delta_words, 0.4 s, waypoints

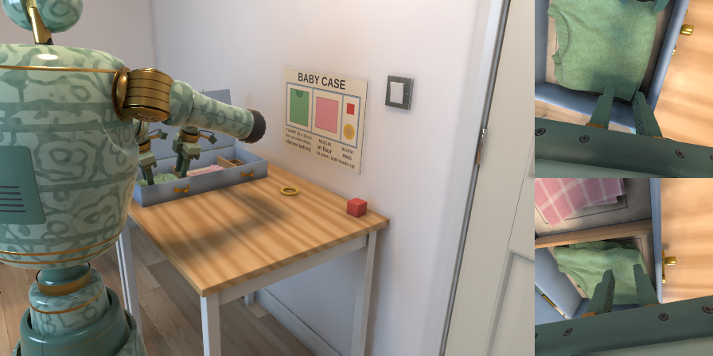R -298 510 1395, -29 95 8, 56 23 -79, 27. L -392 513 1325, 3 96 29, 55 23 -80, 27. Base. Camera 592, 0 36 93, 100 0 0

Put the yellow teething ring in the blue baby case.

R right 4 up 30 near 5 tipnear 1 tipright 1 open 3 L right 3 up 30 near 5 tipnear 1 B500500501
